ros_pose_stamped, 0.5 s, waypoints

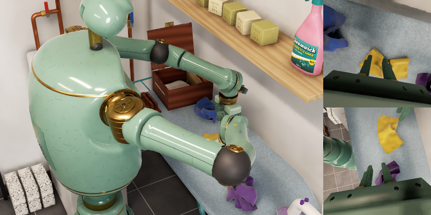R 373 -208 1008, 13 43 -89, 99 3 15, 26. L 517 1 935, 0 -1 -100, 4 -100 1, 30. Base. Camera -268 -1173 2016, 33 75 -58, 91 -41 -1
right_pose: {position: {x: 0.3728, y: -0.2084, z: 1.0078}, orientation: {x: -0.664, y: -0.711, z: -0.205, w: 0.104}}
right_gripper: {position: 0.0258}
left_pose: {position: {x: 0.5173, y: 0.0014, z: 0.9346}, orientation: {x: 1.000, y: 0.020, z: -0.001, w: 0.007}}
left_gripper: {position: 0.0296}
base: {forward: 0.0000, left: 0.0000, turn_left: 0.000}

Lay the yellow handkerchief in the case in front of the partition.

left_pose: {position: {x: 0.5076, y: -0.0159, z: 0.9415}, orientation: {x: 1.000, y: 0.020, z: -0.002, w: 0.006}}
left_gripper: {position: 0.0334}
